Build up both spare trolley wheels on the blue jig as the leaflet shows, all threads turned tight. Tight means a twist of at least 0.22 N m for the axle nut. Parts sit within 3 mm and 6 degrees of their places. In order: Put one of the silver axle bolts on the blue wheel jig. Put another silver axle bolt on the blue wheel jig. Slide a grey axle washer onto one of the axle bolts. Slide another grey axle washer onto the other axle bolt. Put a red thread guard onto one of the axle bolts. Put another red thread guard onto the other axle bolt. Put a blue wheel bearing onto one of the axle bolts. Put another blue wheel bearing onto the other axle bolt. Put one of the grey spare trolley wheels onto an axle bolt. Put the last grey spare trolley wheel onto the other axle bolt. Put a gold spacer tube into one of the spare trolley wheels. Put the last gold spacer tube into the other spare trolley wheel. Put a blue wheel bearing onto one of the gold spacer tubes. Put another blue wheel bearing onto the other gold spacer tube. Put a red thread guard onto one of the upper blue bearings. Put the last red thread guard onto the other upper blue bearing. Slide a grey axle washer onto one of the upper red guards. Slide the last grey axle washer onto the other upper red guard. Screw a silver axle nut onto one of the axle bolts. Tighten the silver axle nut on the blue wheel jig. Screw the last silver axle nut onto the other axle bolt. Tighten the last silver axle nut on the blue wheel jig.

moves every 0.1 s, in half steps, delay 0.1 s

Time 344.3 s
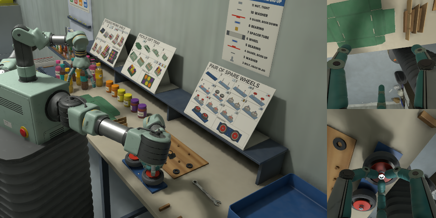C527 R493716520500600500422500438017t500484633i514508633m486508632e493638452 L391668650500600500584500446142t500582647i571459647m429459647e321614650

R498498500500362500500
R498498500500362500500
R496496499500362500500
R496496499500364500500
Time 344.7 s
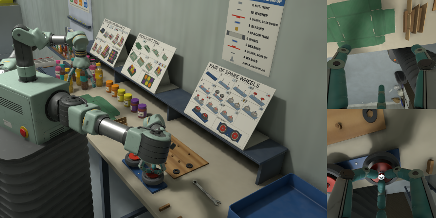C527 R493716520500600500497500400017t500484633i514508633m486508632e494638452 L391668650500600500584500446142t500582647i571459647m429459647e321614650

R496496499500362500500
R498498500500362500500e502506502 Le504502503
R498498498500362500500
R500496500502362500500
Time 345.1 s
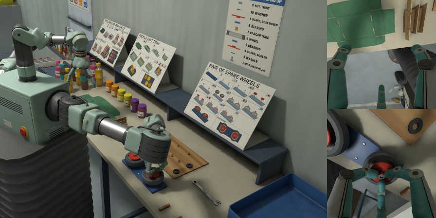C527 R493716520500600500579500439017t500484633i514508633m486508632e494638452 L391667650500600500584500446142t500582647i571459647m429459647e321614651

R498498498500358500500
R496498499500362500500
R496498499500362500500
R496498499500370500500
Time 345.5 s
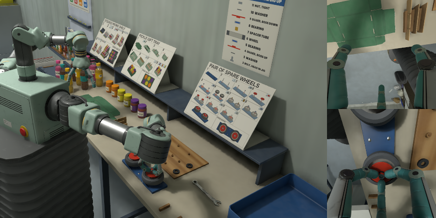C527 R493716520500600500597500522017t500484633i514508633m486508632e494637452 L391668650500600500584500446142t500582647i571459647m429459647e321614651

R498496500500410500500
R498496500500456500500
hold
hold
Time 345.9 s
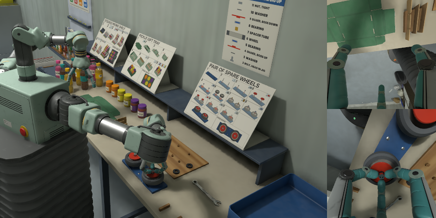C527 R493716520500600500581500559017t500484633i514508633m486508632e494637452 L391668650500600500584500446142t500582647i571459647m429459647e321614651

hold
hold
hold
R496498499
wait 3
Rt500505500i495498500m504498501
hold
Rt500505500i495497500m504498500
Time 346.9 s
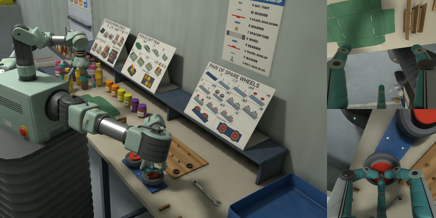C527 R493716520500600500581500558013t500486633i513507633m488507633e494637452 L391668650500600500584500446142t500582647i571459647m429459647e321614651

Rt500500499i499499499m501499499
Rt500503497i495497496m505497496
Rt500507495i490494492m510494492
Rt500508495i489494491m512493491
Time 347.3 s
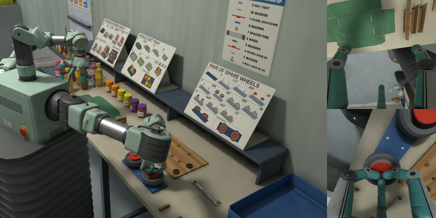C527 R493716520500600500581500558009t500488632i511506632m489506632e494637452 L391668650500600500584500446142t500582647i571459647m429459647e321614651

Rm511494492
R496498499500524498500t500508495i490493492m512494491
R496498499500566498500
R498498500500604500500
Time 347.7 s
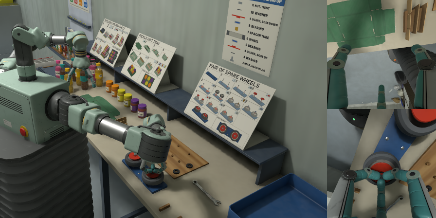C527 R493716520500600500586500552008t500488632i510506632m489506632e494637452 L391668650500600500584500446142t500582647i571459647m429459647e321614651

R498498500500624500500
R498498500500628500500e500506502
R498498500500628500500
R498498500500628500500
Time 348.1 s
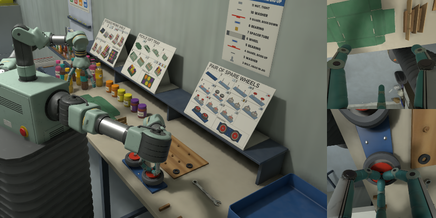C527 R493716520500600500595500470008t500488632i510506632m489506632e494637452 L391668650500600500584500446142t500582647i571459647m429459647e321614651

R496498499500628500500
R496498499500630500500
R496498499500628500500
R498498498500628500500
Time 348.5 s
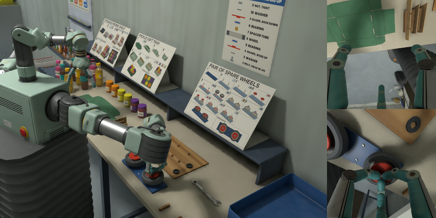C527 R493716520500600500553500415008t500488632i510506632m489506632e494637452 L391668650500600500584500446142t500582647i571459647m429459647e321614650

R498498498500628500500
R498498500500630500500e502508502 Le502502502
R496498499500630500500
R496498499500630500500
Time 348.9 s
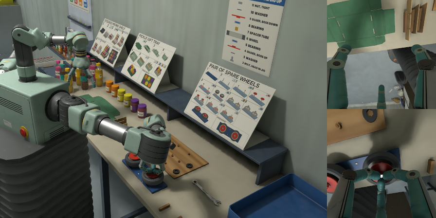C527 R493716520499600500476500403008t500489632i510506632m489506632e493638452 L391668650500600500584500446142t500582647i571459647m429459647e321614651

R496498499498628500500
R496498499498628500500i490492492m513495491
R498498500498628500500
R498498500500628500500
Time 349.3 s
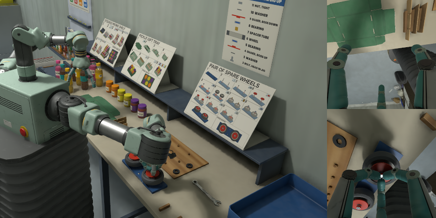C527 R493716520500600500413500451008t500489632i510506632m489506632e494638452 L391668650500600500584500446142t500582647i571459647m429459647e321615651

R498498500500628500500
R498498500500628500500
R498498500500630500500e500506502
R498498500500630500500
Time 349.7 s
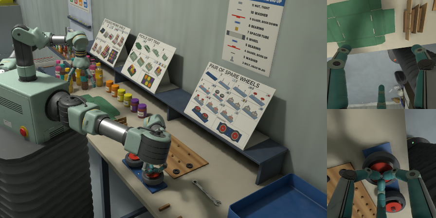C527 R493716520500600500404500528008t500489632i510506632m489506632e494638452 L391668650500600500584500446142t500582647i571459647m429459647e321615651

R496498499500628500500
R496498499500628500500
R496498499500628500500
R498498500500604500500
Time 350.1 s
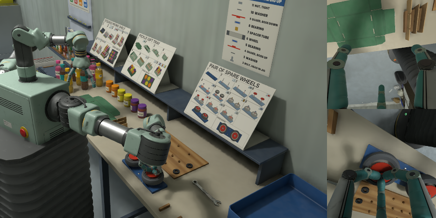C527 R493716520500600500454500589008t500489632i510506632m489506632e493639451 L391668650500600500584500446142t500582647i571459647m429459647e321615651

R498498500500562500500
hold
hold
hold
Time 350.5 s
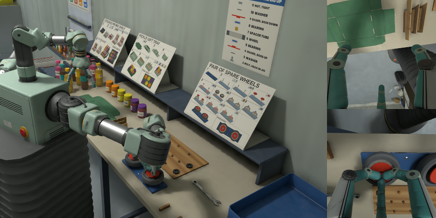C527 R493716520500600500490500599008t500489632i510506632m489506632e493639452 L391668650500600500584500446142t500582647i571459647m429459647e321615651

R498498500500494500500t500506496i492493493m510496493
R498498500500482500500t500502499i497498498m504499498
R498498500500442500500t500499500i501500500m499500500
R496498499500400500500t500498500i502501500m498501500
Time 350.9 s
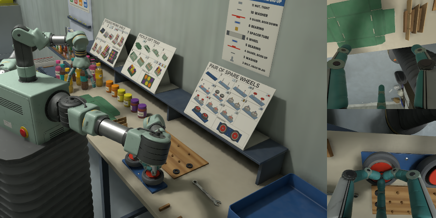C527 R493716520500600500483500599008t500488632i510506632m489506632e493639452 L391668650500600500584500446142t500582647i571459647m429459647e321615651

R496498499500372500500t500496500i503502500m497502500
R498498500500364498500i503502500m497502500
R498498500500362498500
R498498498500362498500i502501500
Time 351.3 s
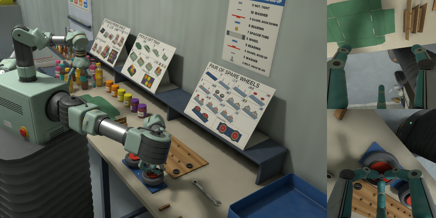C527 R493716520500600500419500559015t500485632i513508632m486507632e494638452 L391668650500600500584500446142t500582647i571459647m429459647e321615651

R496496497500362500500i501500500
R496496499500362500500m500501500
R496496499500362500500
R498498500500362500500
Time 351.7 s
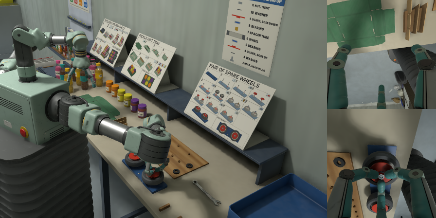C527 R493716520500600500403500476016t500484632i514508632m486508632e494637452 L391668650500600500584500446142t500582647i571459647m429459647e321615651

R498496500500362500500e501504504
R498498500500362498500
R498496500500362498500
R498496498500364500500
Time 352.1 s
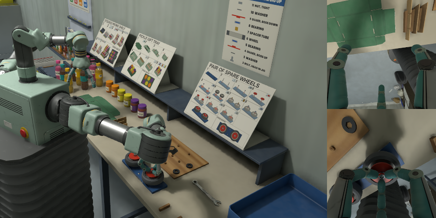C527 R493716520500600500465500406016t500484632i514508632m486508632e494637452 L391668650500600500584500446142t500582647i571459647m429459647e321615650

R498496500500364500500
R496498499500362500500
R496498499500362500500
R496498499500362500500
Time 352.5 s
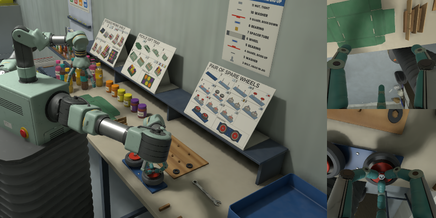C527 R493716520500600500538500408016t500484632i514508632m486508632e494637452 L391668650500600500584500446142t500582647i571459647m429459647e321615650

R498498500500362500500
R498496500502362500500e502506502 Le504502503
R498496500500362500500
R498496500500362500500
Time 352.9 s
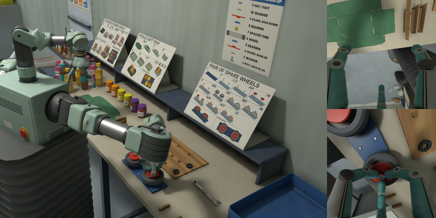C527 R493716520500600500595500469016t500484632i514508632m486508632e494637452 L391668650500600500584500446142t500582647i571459647m429459647e321615651

R496498497500362500500
R496498497500370500500
R498496500500410500500
R498498500500456500500
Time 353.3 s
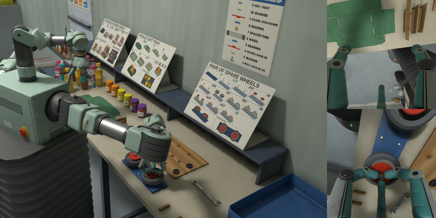C527 R493716520500600500587500549016t500484632i514508632m486508632e494637452 L391668650500600500584500446142t500582647i571459647m429459647e321615651

R498498500500488500500
hold
hold
Rt500504500i497498500m503498500
Ri496497500m504498500
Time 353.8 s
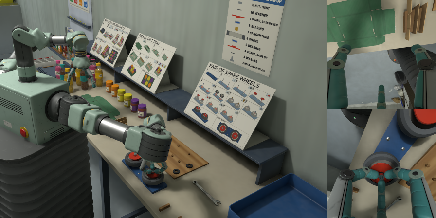C527 R493716520500600500581500559016t500484632i514508632m486508632e494636452 L391668650500600500584500446142t500582647i571459647m429459647e321615651

Rt500504500m504498500
Rt500504500i496498500m504497500
Rt500501499i498499498m502498498
Rt500503498i495497496m505497496
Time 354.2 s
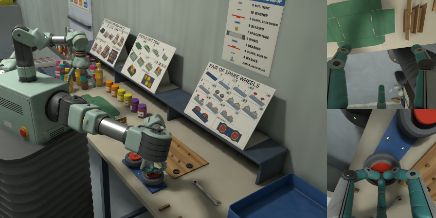C527 R493716520500600500581500559009t500488633i511506633m489507633e494636452 L391668650500600500584500446142t500582647i571459647m429459647e321615651

R498498500500508500500t500502498m504498496
R498498500500544500500i496498497
R498498500500588500500m504498497
R498498500500618498500t500503498i495497497m505497497
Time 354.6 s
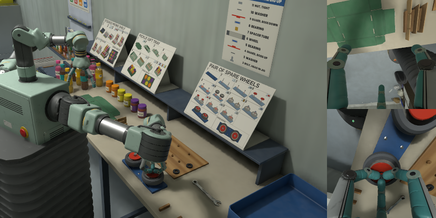C527 R493716520499600500589501546008t500488632i511506632m489506632e494636452 L391668650500600500584500446142t500582647i571459647m429459647e321615651

R496498499500626498500i494497496m505497496
R496498499500628500500t500504497i494496496m506497496
R498498500500628500500t500505497i493496495m507496495
R498498500500630500500e500508502 Le502498500
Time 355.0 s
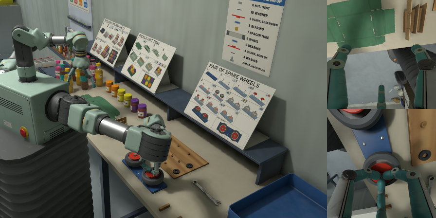C527 R493716520500600500595500470008t500488632i510506632m489506632e494636452 L391668650500600500584500446142t500582647i571459647m429459647e321615651

R498498500500628500500t500505496i492495494m508496494
R496498499500628500500t500506496i492494494m509496494
R496498497500628500500i491494493m510495493
R496498497500630500500
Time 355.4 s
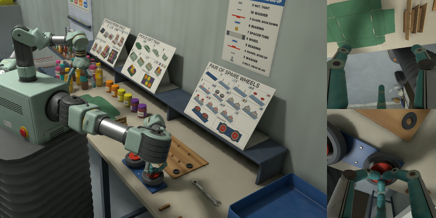C527 R493716520500600500544500410008t500489631i510506632m489506632e494637452 L391668650500600500584500446142t500582647i571459647m429459647e321615651

R498498500500630500500t500507495i490493492m511495492
R498498500500628500500
R498498500500628500500
R496498499500628500500
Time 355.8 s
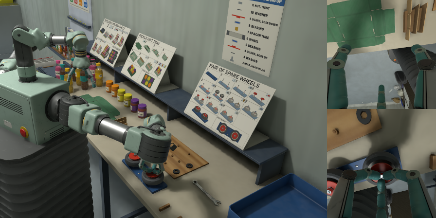C527 R493716520500600500466500406008t500489631i510506632m489506632e494637452 L391668650500600500584500446142t500582647i571459647m429459647e321615651

R496498499500628500500
R496498499498628500500
R496498499498628500500e503510504 Le504500501
R498498500500628500500
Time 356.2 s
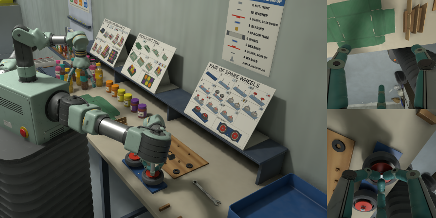C527 R493716520500600500409500460008t500489631i510506632m489506632e494637452 L391668650500600500584500446142t500582647i571459647m429459647e321615651

R498498500500630500500
R498498500500630500500
R496498499500628500500
R498498500500628500500
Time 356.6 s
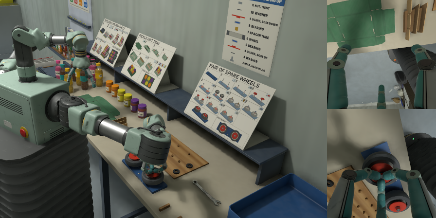C527 R493716520500600500408500539008t500489631i510506632m489506632e494638452 L391668650500600500584500446142t500582647i571459647m429459647e321615651

R498498500500628500500
R498498500500630500500
R498498500500622500500
R498498500500584500500i490492492m512495492
